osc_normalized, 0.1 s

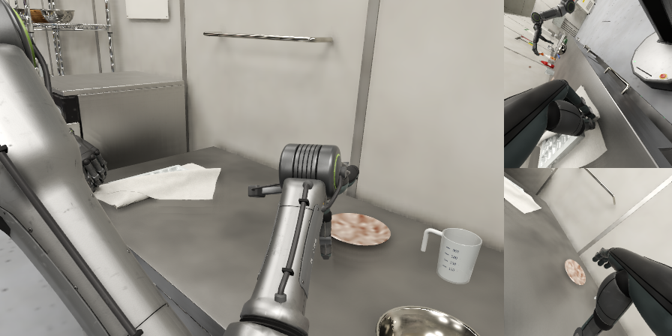R 598 -344 182, 42 0 -91, 77 54 36, 114, tips 18 -34 136, 25 145 134, 5 144 136, -15 145 131, -34 139 110. L 449 464 32, 34 -4 -94, 0 100 -5, 0, tips 18 -51 149, 25 -66 151, 5 -56 149, -15 -58 145, -33 -59 130. Camera 16 -733 530, 65 68 -34, 73 -68 2

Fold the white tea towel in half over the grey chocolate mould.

[0.000, 0.000, 0.000, 0.000, 0.000, 0.000, -1.00, 0.000, 0.000, 0.000, 0.000, 0.000, 0.000, 0.000, 0.000, 0.000, 0.000, 0.000, 0.000, 0.000, 0.000, 0.000, 0.000, 0.021, 0.000, 0.000, 0.000, 0.000, 1.00, 0.000, 0.000, 0.000, 0.000, 0.000, 0.000, 0.000, 0.000, 0.000, 0.000, 0.000, 0.000, 0.000, 0.000, 0.000]
